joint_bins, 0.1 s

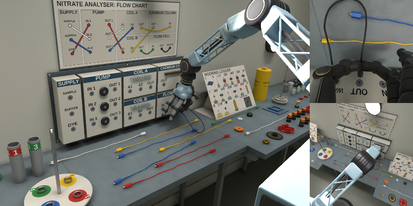R joints 35 59 21 76 -23 40 -94, 858 -314 88, 17 -1 -98, 7 100 0, 0, tips 0 -11 158, 30 96 176, 0 8 161, -30 96 176. Torso joints 522. Base. Camera 13 701 652, 67 -65 -37, -68 -73 3

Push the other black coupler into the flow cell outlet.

127 129 128 124 128 131 127 0 128 128 128 128 128 128 128 128 128 128 128 128 128 128 128 128
